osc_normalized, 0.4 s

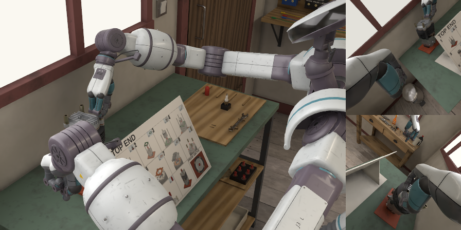R 787 38 252, 0 3 -100, 2 100 3, 0, tips 23 45 132, 29 66 131, 9 55 85. L 676 473 287, 0 1 -100, -87 50 0, 0, tips 29 -55 100, 26 -61 154, 8 -55 93. Base. Camera 178 1207 1038, 25 -82 -51, -95 -31 3

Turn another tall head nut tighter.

[-0.002, -0.001, -0.002, 0.000, 0.000, 0.000, 0.80, -0.003, -0.006, 0.001, -0.002, 0.022, 0.002, 0.000, -0.004, 0.032, 0.000, 0.000, 0.000, 0.000, 0.000, 0.000, 1.00, 0.000, 0.000, 0.000, 0.000, 0.000, 0.000, 0.000, 0.000, 0.000, 0.005, 0.002, 0.001]
